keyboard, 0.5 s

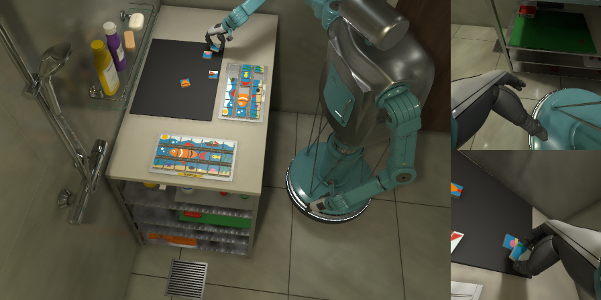R -49 1355 1451, 0 100 1, -89 0 45, 36, tips 15 21 124, 21 71 125, 4 72 125. L 427 1747 847, 23 75 62, 81 -50 30, 96, tips 15 12 123, 21 -106 124, 4 -106 125. Base. Camera 2219, 0 84 54, 100 0 0

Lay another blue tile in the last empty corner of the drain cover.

R> d16 s17 q21 x14
